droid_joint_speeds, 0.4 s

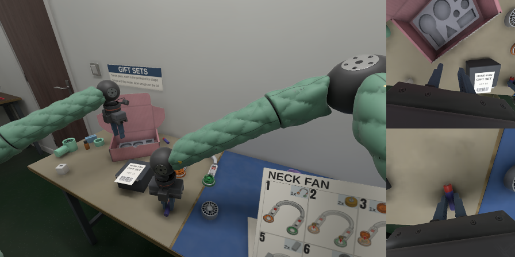R joints 110 -6 -114 110 -79 59 -84, 482 282 19, 0 0 -100, 22 -97 0, 16. L joints 37 79 -22 108 86 -107 13, 630 625 171, 0 0 -100, -17 -98 0, 36. Torso joints 565. Base. Camera 145 44 551, 82 34 -46, 38 -92 0

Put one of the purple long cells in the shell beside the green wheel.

[0.00, 0.01, 0.01, 0.00, 0.02, 0.02, -0.01, 0.92, 0.00, 0.00, 0.00, 0.00, 0.00, 0.00, 0.00, 0.67, 0.000, 0.000, 0.000, 0.000]
